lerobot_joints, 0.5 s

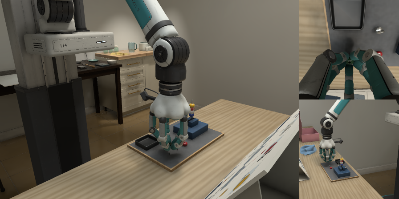R joints 5 59 81 0 40 -35, 670 -58 49, 0 0 -100, 87 50 0, 14, tips 0 -14 147, 15 -5 146, 9 13 147, -9 12 146, -13 -4 148. Torso joints 791. Camera 976 -510 368, -60 73 -33, 77 64 -2
{"j1.pos": 5.5, "j2.pos": 58.8, "j3.pos": 81.5, "j4.pos": 0.1, "j5.pos": 39.7, "j6.pos": -35.3, "grip.pos": 9, "thumb_x.pos": 0.0, "thumb_y.pos": -13.9, "thumb_z.pos": 146.9, "index_x.pos": 14.8, "index_y.pos": -4.7, "index_z.pos": 146.3, "middle_x.pos": 9.3, "middle_y.pos": 13.0, "middle_z.pos": 147.4, "ring_x.pos": -9.0, "ring_y.pos": 12.2, "ring_z.pos": 146.0, "little_x.pos": -13.0, "little_y.pos": -4.0, "little_z.pos": 147.6, "t1.pos": 791.0}

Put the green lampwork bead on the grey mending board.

{"j1.pos": 5.4, "j2.pos": 59.7, "j3.pos": 81.2, "j4.pos": -0.1, "j5.pos": 38.9, "j6.pos": -35.1, "grip.pos": 0, "thumb_x.pos": 0.0, "thumb_y.pos": -10.0, "thumb_z.pos": 144.9, "index_x.pos": 10.8, "index_y.pos": -3.8, "index_z.pos": 144.6, "middle_x.pos": 5.3, "middle_y.pos": 7.0, "middle_z.pos": 143.4, "ring_x.pos": -6.8, "ring_y.pos": 9.5, "ring_z.pos": 144.5, "little_x.pos": -6.1, "little_y.pos": -1.8, "little_z.pos": 144.1, "t1.pos": 791.0}
